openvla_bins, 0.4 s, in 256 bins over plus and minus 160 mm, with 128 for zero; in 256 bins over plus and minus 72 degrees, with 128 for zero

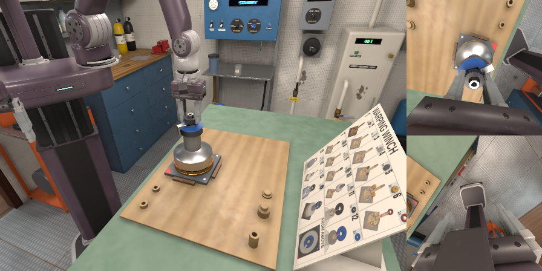R -430 15 483, 3 85 53, -87 29 -41, 94. L -40 -57 725, 3 85 53, -96 -13 25, 39. Base. Camera 548, -3 -85 -53

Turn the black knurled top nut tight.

128 128 128 128 128 128 255 128 128 128 131 206 176 0 128 128 128
